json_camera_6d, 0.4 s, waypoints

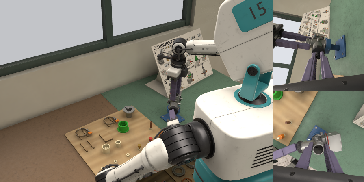R 185 23 1365, 0 83 55, 51 -47 72, 34. L 167 107 1315, -1 -48 87, 33 83 46, 12. Base. Camera 914, 1 -83 -55
{"right": {"position": [0.185, 0.023, 1.365], "rotation": [-0.863, -0.283, 0.419, 0.506, -0.475, 0.721], "gripper": 0.034}, "left": {"position": [0.167, 0.107, 1.315], "rotation": [0.945, -0.290, -0.152, 0.327, 0.825, 0.460], "gripper": 0.012}, "base": [0.000, 0.000, 0.000]}

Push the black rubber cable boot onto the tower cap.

{"right": {"position": [0.185, 0.023, 1.367], "rotation": [-0.863, -0.288, 0.415, 0.505, -0.472, 0.722], "gripper": 0.000}, "left": {"position": [0.168, 0.106, 1.317], "rotation": [0.945, -0.293, -0.147, 0.327, 0.823, 0.464], "gripper": 0.001}, "base": [0.000, 0.000, -0.001]}
